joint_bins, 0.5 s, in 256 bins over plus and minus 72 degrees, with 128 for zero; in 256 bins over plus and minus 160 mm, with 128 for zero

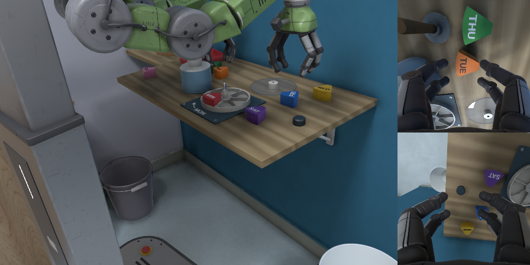R joints 19 -32 92 58 106 164 -3, 424 -315 168, 0 0 -100, 0 100 0, 53, tips 18 -35 146, 18 34 147, -18 34 147, -18 -34 147. L joints -10 22 43 35 137 123 -52, 611 106 68, 0 0 -100, 95 -33 0, 54, tips 18 35 147, 18 -35 147, -18 -35 147, -18 35 147. Torso joints 736. Base. Camera -315 -739 463, 59 64 -49, 70 -71 -9

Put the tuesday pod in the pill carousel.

128 128 128 128 128 128 128 108 128 128 128 128 128 128 128 128 128 128 128 128 128 129 124 128 131 123 128 94 128 123 128 128 132 128 128 133 128 128 124 128 128 128 128 128
